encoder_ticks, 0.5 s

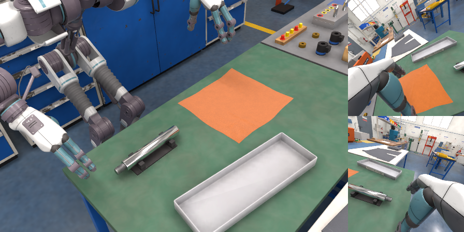R joints 115 93 -73 119 84 -53 42, 655 -457 126, 8 32 -94, 99 -14 4, 119, tips 21 -14 152, 30 130 154, 6 130 155. L joints 134 45 -73 123 71 -97 74, 665 92 242, 0 0 -100, -100 0 0, 119, tips 22 14 152, 30 -130 154, 6 -130 154. Torso joints 286. Camera 1264 -672 744, -54 52 -66, 74 67 -7
3359,3108,1215,3397,3007,1446,2530,119,21,-14,152,30,130,154,6,130,155,3577,2562,1215,3453,2858,941,2892,119,22,14,152,30,-130,154,6,-130,154,286

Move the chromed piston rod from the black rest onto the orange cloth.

3366,3046,1218,3367,2984,1418,2527,119,21,-14,152,30,130,154,6,130,155,3573,2563,1212,3454,2855,943,2893,119,22,14,152,30,-130,154,6,-130,154,290
